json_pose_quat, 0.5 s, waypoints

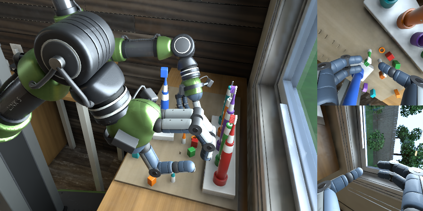R 502 -299 341, 89 -15 -43, 43 -3 90, 29, tips 0 -24 129, 12 23 131, -12 23 131. L 520 120 90, 0 0 -100, 46 -89 0, 32, tips 0 25 130, 12 -24 131, -12 -24 131. Base. Camera 446 -545 623, -4 80 -60, 100 5 1
{"right": {"position": [0.502, -0.299, 0.341], "rotation": [0.417, 0.634, 0.558, 0.337], "gripper": 0.029, "thumb": [0.000, -0.024, 0.129], "index": [0.012, 0.023, 0.131], "middle": [-0.012, 0.023, 0.131]}, "left": {"position": [0.520, 0.120, 0.090], "rotation": [0.001, 0.972, 0.234, -0.001], "gripper": 0.032, "thumb": [0.000, 0.025, 0.130], "index": [0.012, -0.024, 0.131], "middle": [-0.012, -0.024, 0.131]}, "base": [0.000, 0.000, 0.000]}

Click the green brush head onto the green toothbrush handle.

{"right": {"position": [0.501, -0.299, 0.341], "gripper": 0.030, "thumb": [0.000, -0.024, 0.130]}, "left": {"position": [0.520, 0.120, 0.013], "rotation": [0.000, 0.973, 0.230, -0.001], "middle": [-0.012, -0.024, 0.130]}}
